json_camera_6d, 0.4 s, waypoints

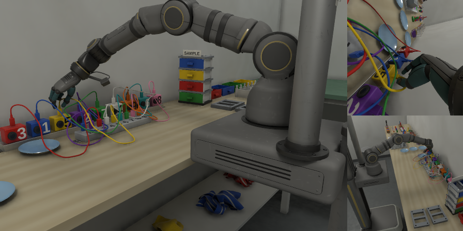R -365 -33 978, -39 75 54, -64 20 -74, 7, tips 13 25 105, 13 54 105, 5 36 62. Base. Camera 326, 0 -96 -26
{"arm": {"position": [-0.365, -0.033, 0.978], "rotation": [0.664, 0.631, -0.402, -0.640, 0.200, -0.742], "gripper": 0.007, "thumb": [0.013, 0.025, 0.105], "index": [0.013, 0.054, 0.105], "middle": [0.005, 0.036, 0.062]}, "base": [0.000, 0.000, 0.000]}

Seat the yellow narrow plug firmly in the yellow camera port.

{"arm": {"position": [-0.366, -0.033, 0.981], "rotation": [0.664, 0.631, -0.402, -0.640, 0.200, -0.742], "gripper": 0.001, "thumb": [0.013, 0.034, 0.105], "index": [0.014, 0.047, 0.105], "middle": [0.005, 0.036, 0.062]}, "base": [0.000, 0.000, 0.000]}
